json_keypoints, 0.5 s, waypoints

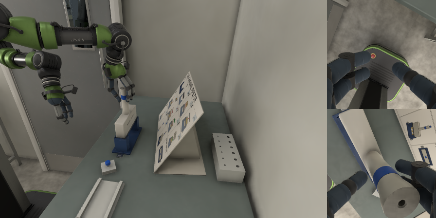R 608 158 212, 27 -8 -96, 92 -28 29, 35, tips 0 -26 146, 12 25 147, -12 25 147. L 365 111 120, 11 12 -99, 37 -93 -8, 26, tips 0 22 145, 12 -21 147, -12 -21 147. Base. Camera 862 -497 533, -12 87 -47, 99 14 2
{"right": {"points": [574.9, 168.2, 327.3, 582.8, 165.6, 204.5, 632.8, 150.4, 220.1], "thumb": [0.0, -26.3, 146.0], "index": [11.5, 25.3, 147.1], "middle": [-11.5, 25.2, 146.9]}, "left": {"points": [352.1, 95.6, 238.0, 373.4, 89.2, 117.8, 356.2, 131.9, 121.3], "thumb": [0.0, 22.0, 145.1], "index": [11.5, -21.4, 146.9], "middle": [-11.5, -21.2, 146.7]}, "base": [0.0, 0.0, 0.000]}

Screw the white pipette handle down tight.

{"right": {"points": [588.7, 127.2, 327.4, 593.1, 132.6, 204.6, 624.3, 174.4, 219.6], "thumb": [0.0, -26.4, 146.0], "index": [11.5, 25.7, 147.0], "middle": [-11.5, 25.3, 146.8]}, "left": {"points": [351.9, 95.5, 238.0, 373.2, 89.2, 117.9, 356.1, 131.8, 121.4], "thumb": [0.0, 21.8, 145.1], "index": [11.5, -21.3, 147.0], "middle": [-11.5, -21.8, 146.9]}, "base": [0.1, 0.0, 0.000]}
